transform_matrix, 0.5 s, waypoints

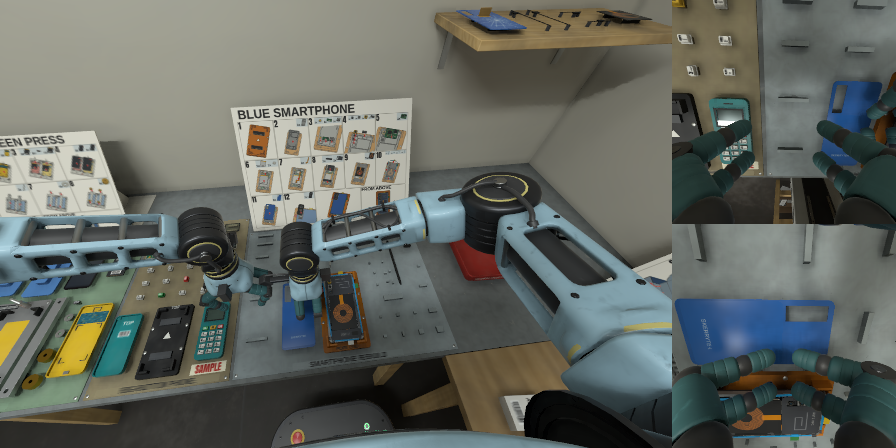R 389 22 24, 3 1 -100, 100 1 3, 14, tips 19 -15 110, 19 15 109, -19 15 110, -19 -15 109. L 383 158 76, -1 -1 -100, 1 -100 1, 61, tips 19 39 120, 19 -38 120, -19 -38 120, -19 38 120. Base. Head -8 50. Camera 130 -9 601, 64 -8 -77, -13 -99 0
right matrix: -0.013 1.000 0.028 0.389 1.000 0.013 0.010 0.022 0.010 0.028 -1.000 0.024; gripper: 0.014; thumb: 0.019 -0.015 0.110; index: 0.019 0.015 0.109; middle: -0.019 0.015 0.110; ring: -0.019 -0.015 0.109
left matrix: 1.000 0.013 -0.009 0.383 0.013 -1.000 -0.011 0.158 -0.009 0.011 -1.000 0.076; gripper: 0.061; thumb: 0.019 0.039 0.120; index: 0.019 -0.038 0.120; middle: -0.019 -0.038 0.120; ring: -0.019 0.038 0.120
base: 0.000 0.000 0.000
head: -0.131 0.872

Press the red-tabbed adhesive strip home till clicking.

right matrix: 0.013 1.000 -0.001 0.366 1.000 -0.013 0.001 0.007 0.001 -0.001 -1.000 0.023; index: 0.019 0.016 0.109; ring: -0.019 -0.014 0.109
left matrix: 1.000 -0.010 0.003 0.380 -0.010 -1.000 -0.003 0.157 0.003 0.003 -1.000 0.075; thumb: 0.019 0.038 0.120
